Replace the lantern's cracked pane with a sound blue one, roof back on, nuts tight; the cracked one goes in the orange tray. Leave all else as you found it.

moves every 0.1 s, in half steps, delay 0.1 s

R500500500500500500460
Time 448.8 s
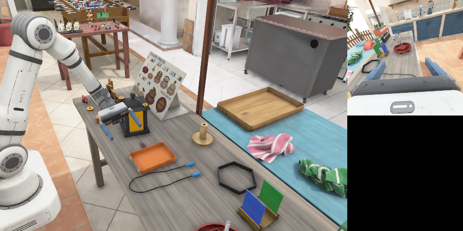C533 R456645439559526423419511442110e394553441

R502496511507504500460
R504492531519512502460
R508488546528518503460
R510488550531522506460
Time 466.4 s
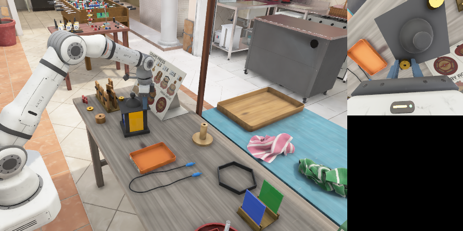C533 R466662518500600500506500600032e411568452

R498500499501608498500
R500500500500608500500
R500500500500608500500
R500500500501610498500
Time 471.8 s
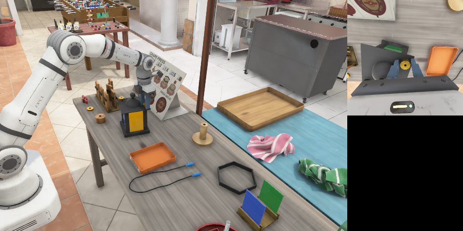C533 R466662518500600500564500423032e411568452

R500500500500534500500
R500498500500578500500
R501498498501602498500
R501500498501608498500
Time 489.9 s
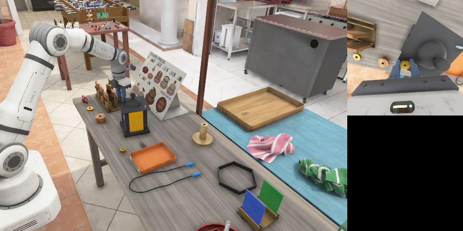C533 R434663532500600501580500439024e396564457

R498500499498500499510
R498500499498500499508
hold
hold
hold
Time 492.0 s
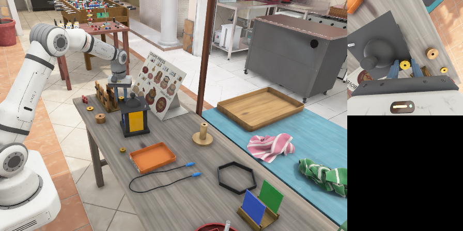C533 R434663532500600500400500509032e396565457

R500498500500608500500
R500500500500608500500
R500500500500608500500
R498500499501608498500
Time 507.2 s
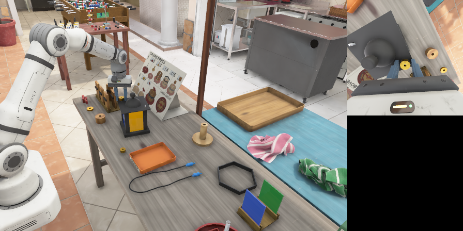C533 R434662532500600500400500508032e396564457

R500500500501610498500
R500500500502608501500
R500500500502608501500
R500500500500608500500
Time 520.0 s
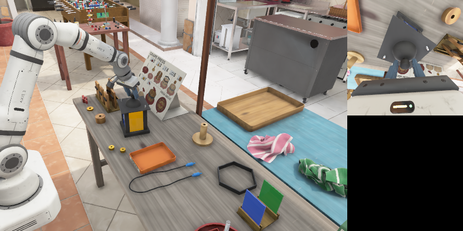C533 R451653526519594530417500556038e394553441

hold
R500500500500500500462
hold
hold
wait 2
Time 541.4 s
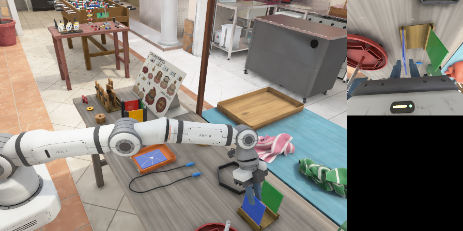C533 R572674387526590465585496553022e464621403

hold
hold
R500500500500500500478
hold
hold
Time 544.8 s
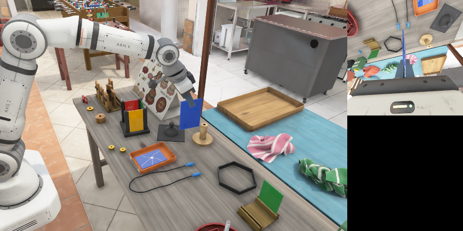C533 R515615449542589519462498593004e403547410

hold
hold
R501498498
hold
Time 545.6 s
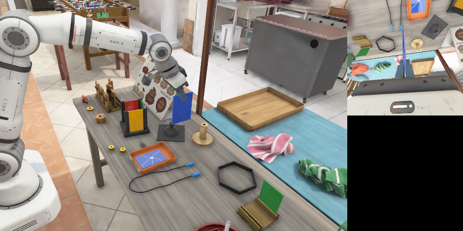C533 R508614456538589525449498586004e399546410

R424490571500460500500
R427494570500460500500
R426492572500460500500
R424494571499460502500
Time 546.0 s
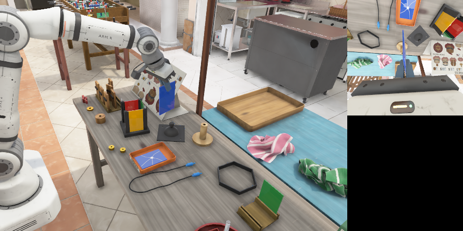C533 R492612471531589534427499569004e392544411

R426498569499460502500
R426500569500460500500
R424502568500460500500
R424504568500460500500
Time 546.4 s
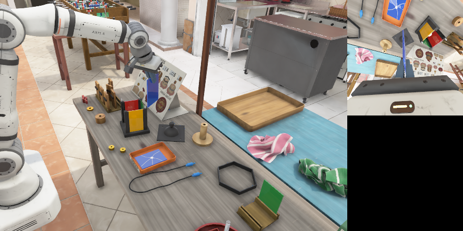C533 R477611486520589541411499545004e389543413

R426508569500460500500
R426514569500460500500
R425516566500460500500
R426520565500460500500
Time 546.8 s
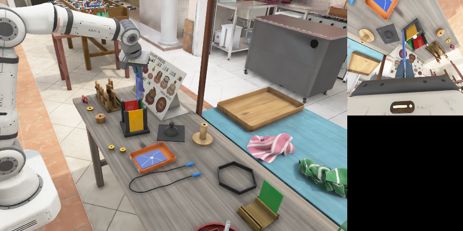C533 R461613501508589544402500517004e387543416

R429526564500462500500
R432538561499462502500
R436548555500460500500
R450560543500462500500
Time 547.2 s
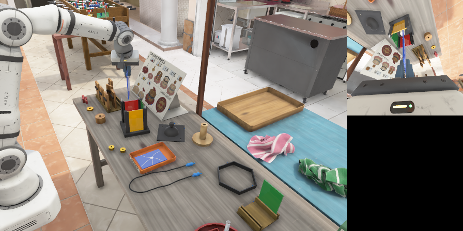C533 R446619514495590544401500489004e388545422

R466568529500466500500
R482564514502478501500
R493548502
R500524497
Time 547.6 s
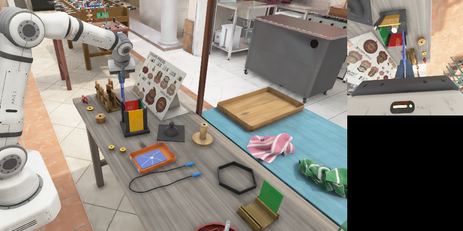C533 R438632522485589542406500466004e392548429

hold
R500500500
hold
hold
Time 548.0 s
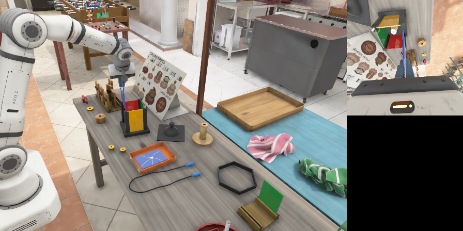C533 R438636521485589542406500466004e392548430

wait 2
R500502500
R500508500
R501512498
R501512498
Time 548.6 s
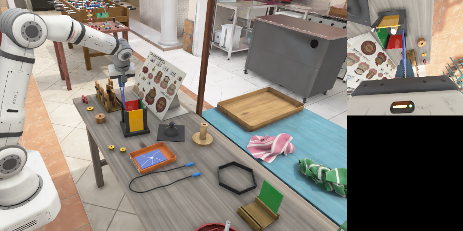C533 R438636521485589542406500466004e393549430

R501510498
R500510500
R500510500
R500512500
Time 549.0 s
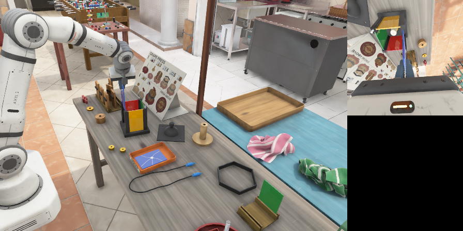C533 R438639521485589542406500466004e393549431

R500510500
hold
hold
hold
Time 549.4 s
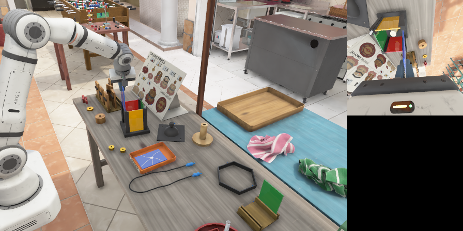C533 R438641521485589542406500466004e394549432

R500522500
R500546500
R500566500
R498570499
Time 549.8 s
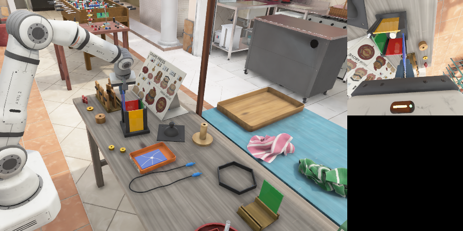C533 R438647521485589542406500466004e395550433

R498574499
R500572500
R500568500
R499560502
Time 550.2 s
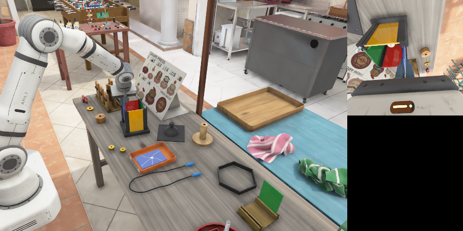C533 R438663521485589542406500466004e399554438

R497544500
R497528500
R500512500
hold
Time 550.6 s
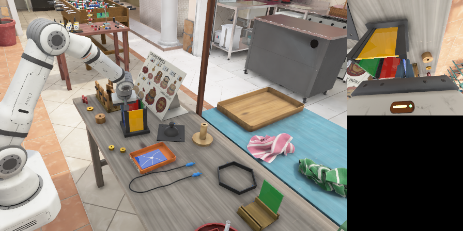C533 R438671521485589542406500466004e403558442

hold
R500500500
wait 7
R500500500500500500540
R500500500500500500540
R500500500500500500540
R500500500500500500540
R500500500500500500540
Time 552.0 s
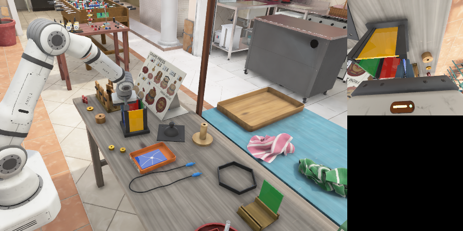C533 R438671521485589542406500466004e403558442

R500500500500500500540
hold
hold
hold
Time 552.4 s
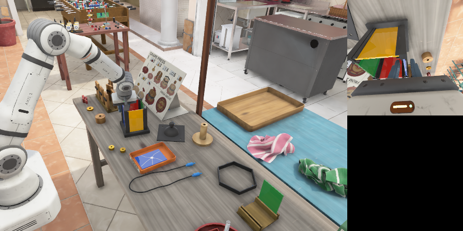C533 R438671521485589542406500466033e403558442

hold
R500494500
R500476500
R500456500500502500500
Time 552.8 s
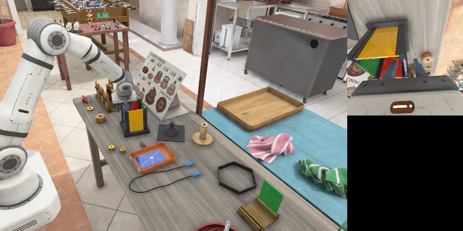C533 R438671521485589542406500466046e403558442

R508438499500510500500
R523432500500520500500
R546442499497530500500
R566458499497534500500
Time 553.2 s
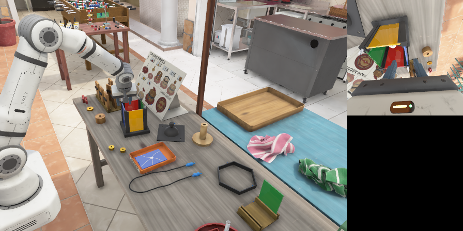C533 R440659521488589543404500473046e399554438

R578476499497536500500
R582488497497536500500
R584496498497536500500
R584504498498536499500
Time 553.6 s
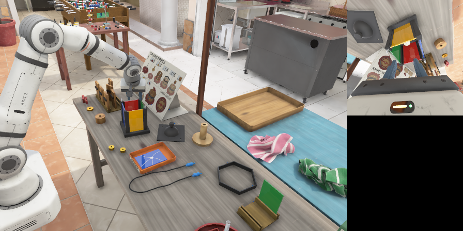C533 R456653521498590543400499498046e402554436

R584510495498536499500
R581514496498536499500
R581520496498538499500
R580526497500538500500
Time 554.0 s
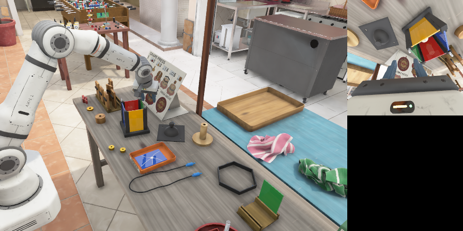C533 R473655520509591541403499524046e409559439

R575532496499536502500
R574538495497536500500
R568546496498536499500
R561552496498536499500
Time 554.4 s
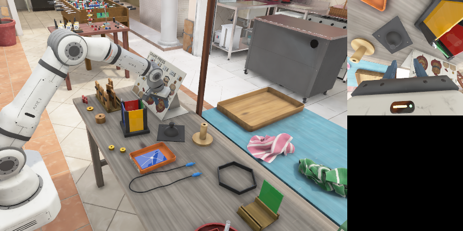C533 R489661519518592536413499549046e417566443

R549560494498536499500
R538564496498534499500
R520558497498526499500
R508544499498516499500
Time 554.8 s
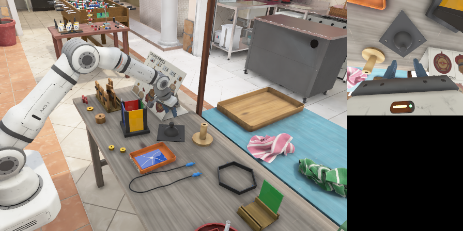C533 R500674518527592528428499569046e424575448

R501522498500508500500
hold
hold
hold
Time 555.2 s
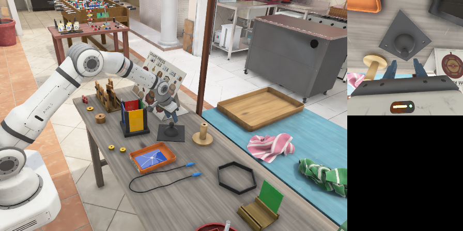C533 R501680518529592526434500575046e425578450

hold
R500504500500500500492
R498524499
R497544500
R497550500
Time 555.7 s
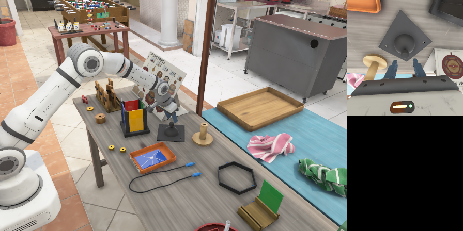C533 R501682518529592526434500575038e426578450

R497542500
R500522500
hold
hold
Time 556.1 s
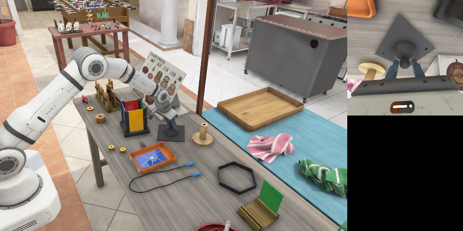C533 R501690518529592526434500575038e428582452

hold
hold
R498500499500500500462
hold
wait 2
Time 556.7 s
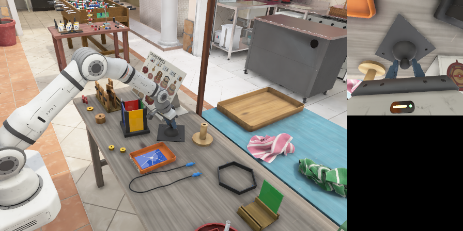C533 R501690518529592526434500575037e427582452

hold
hold
R500496500
R500474500500498500500
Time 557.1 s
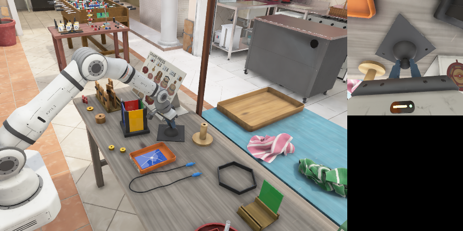C533 R501690518529592526434500575025e427582452

R499446502500496500500
R494414501500492500500
R489396502500488500500
R482388501500488500500
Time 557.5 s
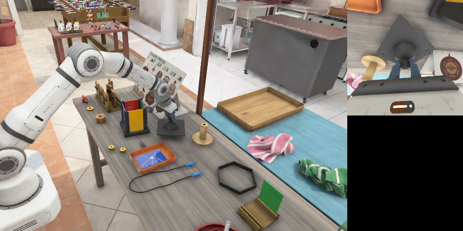C533 R500678518527592527431500572025e425578450

R475388504501488498500
R465390506501488498500
R457394508500488500500
R447400508500486500500
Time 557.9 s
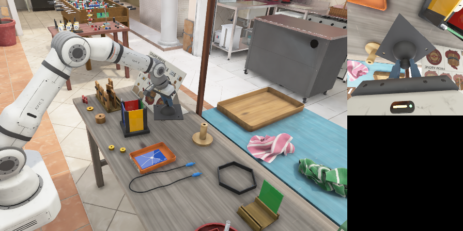C533 R494655519525592529424500565025e417567444

R438406509500486500500
R426416509500488500500
R416428512500488500500
R405444513500488500500
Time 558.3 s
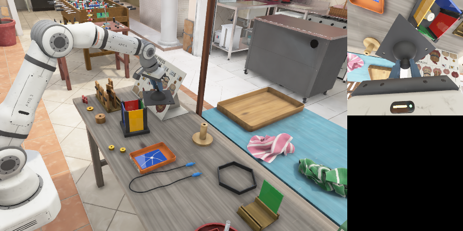C533 R480637521522592532419500558025e407558439

R399462514500486500500
R399490514500486500500
R408518513502488501500
R427550510502490501500
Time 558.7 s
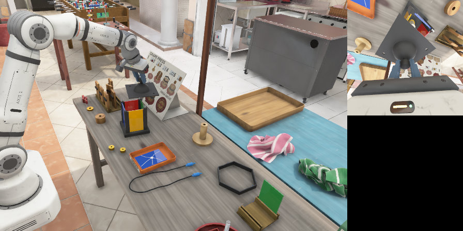C533 R460631524520592534413500550025e395551435

R450568507500490500500
R475566504500492500500
R492550501
R500524497500498500500
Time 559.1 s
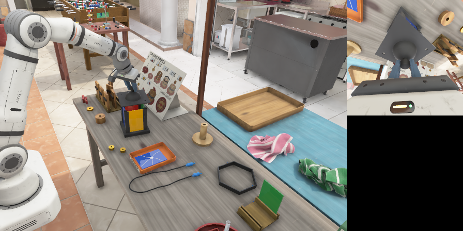C533 R451645526517592535411500545025e392551436

R500506497
hold
hold
R500498500
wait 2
R500502497
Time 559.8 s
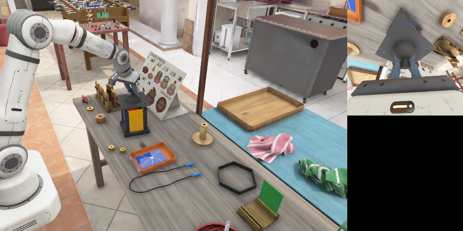C533 R451647526517592535410500544025e393551437

R500506497
R500510497
R500510500
R500510500
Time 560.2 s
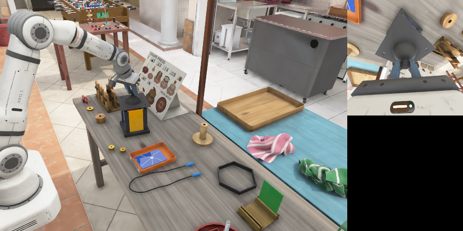C533 R451649525517592535410500544025e393552437

R500508500
R498508499
R498510499
R498510499
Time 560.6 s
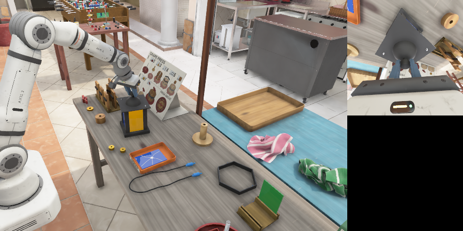C533 R451651525517592535410500544025e394552438

R500510500
R498510499499500502500
R498506499
R498498499500500500500
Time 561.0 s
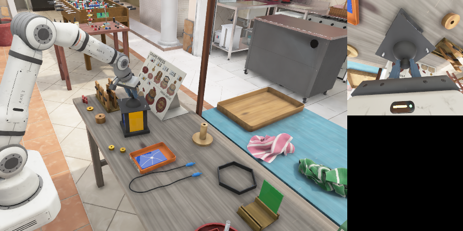C533 R451653526517592535410500544025e395553439

hold
hold
hold
hold
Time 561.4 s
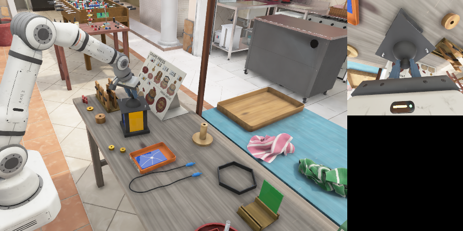C533 R451653526517592535410500544025e394553439

hold
R501500498500500500519
hold
hold
hold
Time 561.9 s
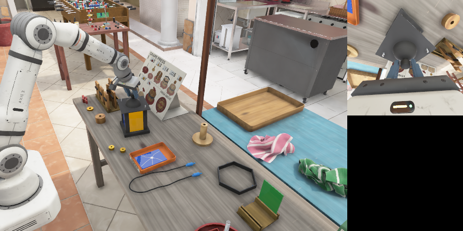C533 R451653525517592535410500544038e395553439

hold
hold
R500490500
R500468500
R496454495497498500500
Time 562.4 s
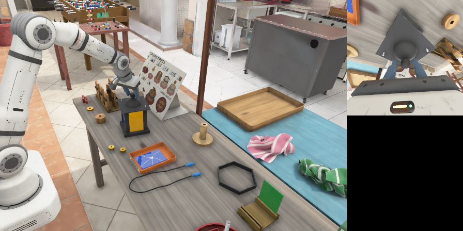C533 R451651525517592535410500544044e394552439

R492454484494494501500
R484470468492488501500
R473498442489480502500
R463524422486476502500
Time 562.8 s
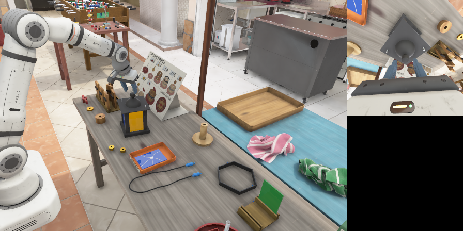C533 R448644521515594532408501538044e392550434

R459544414484472501500
R459556414483470502500
R461564418483470502500
R463572422482472501500
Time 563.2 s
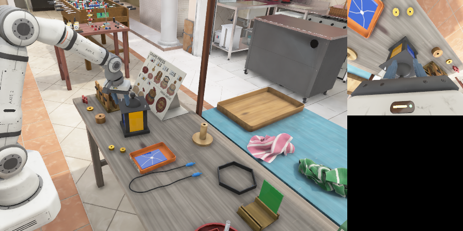C533 R440654503508597524402503518044e388546428

R465576426482472501500
R467582430480470503500
R471586436482470504500
R475592446483470502500
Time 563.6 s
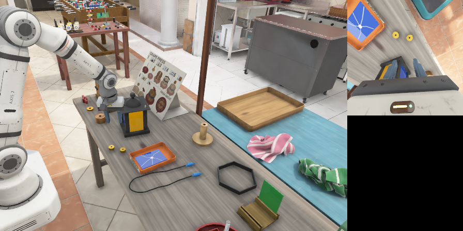C533 R432670488503599512400503497044e389547428

R481592458484472501500
R487586470484476501500
R494566485489484502500
R498544493494490501500
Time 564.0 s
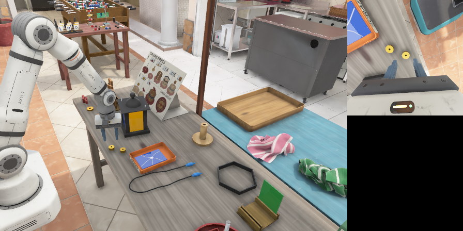C533 R429689480500600501402500478044e396552437

R498520499
hold
R500498500
hold
hold
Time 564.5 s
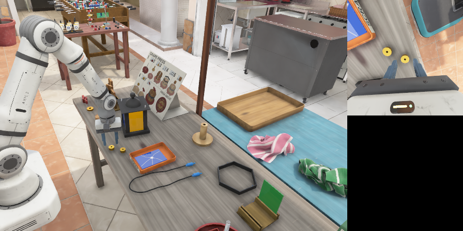C533 R429693480500600500403500475044e399555441

R500520500
R500540500
R500544500
R500534500
